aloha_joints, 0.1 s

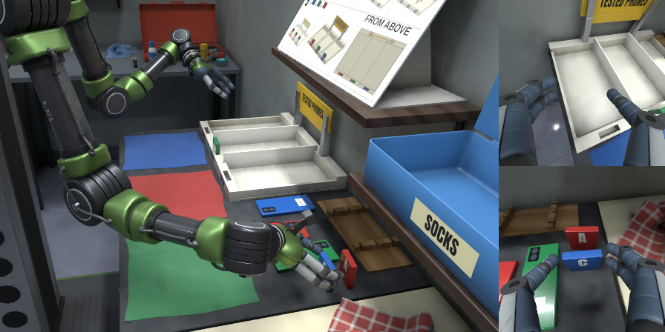R joints 44 13 86 64 -95 32, 596 -473 51, 82 2 -58, 2 -100 0, 69, tips 0 -43 146, 12 43 147, -12 42 147. L joints 36 9 110 72 -116 50, 548 331 146, 71 -31 -63, -36 -93 4, 75, tips 0 47 146, 12 -46 147, -12 -46 147. Torso joints 536. Base. Camera 274 -1083 625, 22 85 -47, 97 -23 3
[0.635, 0.153, 1.919, 1.250, -2.016, 0.872, 0.60, 0.000, 0.047, 0.146, 0.012, -0.046, 0.147, -0.012, -0.046, 0.147, 0.776, 0.230, 1.505, 1.125, -1.664, 0.563, 0.55, 0.000, -0.043, 0.146, 0.012, 0.043, 0.147, -0.012, 0.042, 0.147, 0.536, 0.000, 0.000, 0.000]

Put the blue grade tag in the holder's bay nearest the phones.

[0.635, 0.153, 1.918, 1.250, -2.016, 0.872, 0.60, 0.000, 0.047, 0.146, 0.012, -0.046, 0.147, -0.012, -0.046, 0.147, 0.780, 0.229, 1.506, 1.125, -1.667, 0.562, 0.52, 0.000, -0.042, 0.146, 0.012, 0.040, 0.147, -0.012, 0.040, 0.147, 0.536, 0.000, 0.000, 0.000]
